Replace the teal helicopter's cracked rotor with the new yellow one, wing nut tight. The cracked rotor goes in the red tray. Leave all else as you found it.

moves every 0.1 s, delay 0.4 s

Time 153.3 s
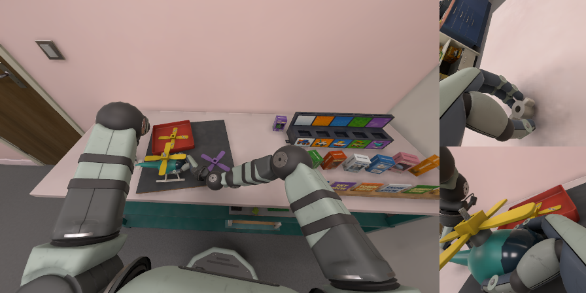C549 R449633338402518496496499600066t514500604i518577606m503580606r489576602e542578299 L389646349500600500583500556020t513480605i520447605m505448605r491466555e443556312 E508549

L501489499t501487496i499506498r500500497
L501483499t501485496i499507498m500508497
L502472498r500500498
Rt501531497m500490499 L505463497r500500498
L511455496r500500498
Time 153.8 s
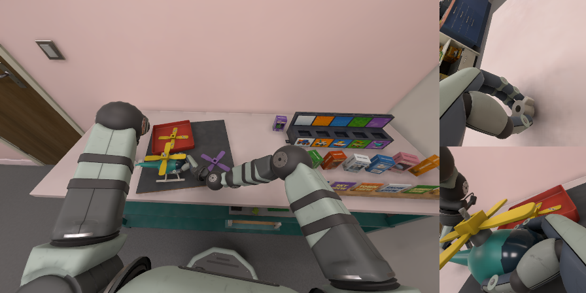C549 R449633338402518496496499600066t514500604i518577606m503580606r489576602e542578299 L389645349500600500583500556014t513477604i520449605m505451605r491466554e443556312 E508549

L517453495500499500500
L522455493500491500500i499507498r500499498
L526459492499481500500t501484495r500499498
L532464492499472500500i498508497m499509496r500499498
L535470490499468500500r500499498
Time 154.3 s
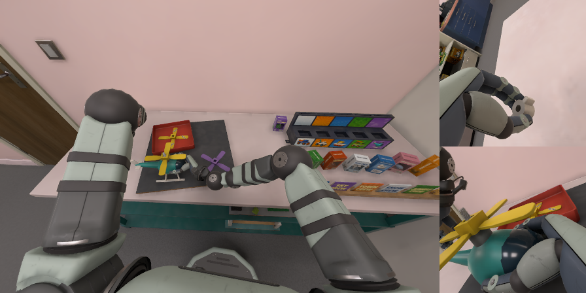C549 R449633338402518496496499600066t513500604i518577606m503580605r489576602e542578300 L392628349500600501583499556014t513476604i520450605m506451605r491466550e448542306 E508549

L538474489500466500500
L541478488500465500500
L542482488500465500500e501497498
L544487487499465500500e498495497
L544491487499466500500e494495497
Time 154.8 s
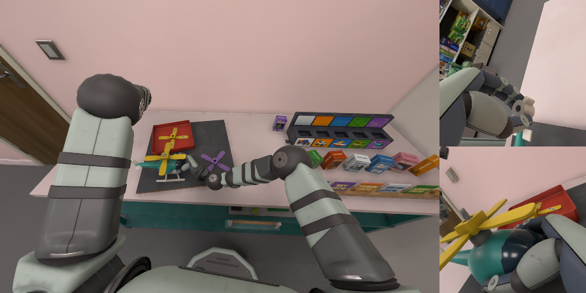C549 R449633338402518496496499600066t513500604i518577606m503580605r489576602e541578299 L407609345500600500553500585014t513477604i519450605m506452605r491464547e453538303 E508549

L544495487500466500500e491497499
L541501488500468499500
L535505489500473499500e480502502
L524509492500479500500e475505503
L514509495500485500500e475507504
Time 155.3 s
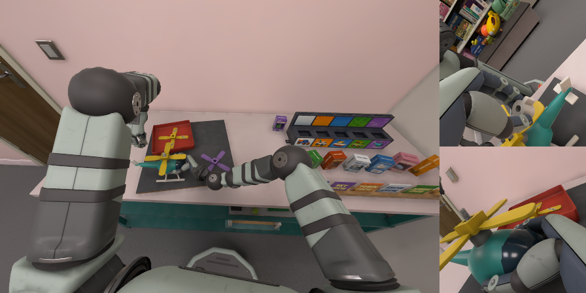C549 R449633338402518496496499600066t513500604i518577606m503580605r489576602e541578300 L427602340499600500499500600014t513477604i519450605m506452605r491464547e452535301 E508549

L507507497e484506504
hold
L501500498500500500500
hold
L501499498
